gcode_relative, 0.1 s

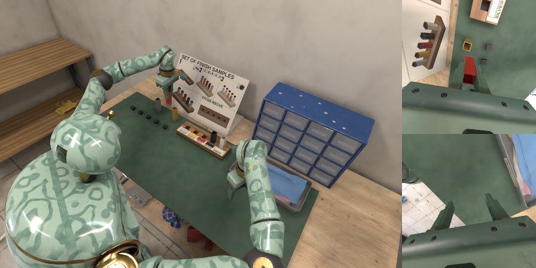R 505 -162 162, -1 0 -100, 100 0 -1, 66. L 533 436 170, 0 0 -100, -93 -37 -1, 20. Base. Camera 137 -433 884, 40 57 -72, 85 -53 5

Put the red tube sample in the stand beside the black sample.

T2 G91 G1 X6.2 Y-18.3 Z-0.2 A0.0 B0.0 C0.0 S14.3
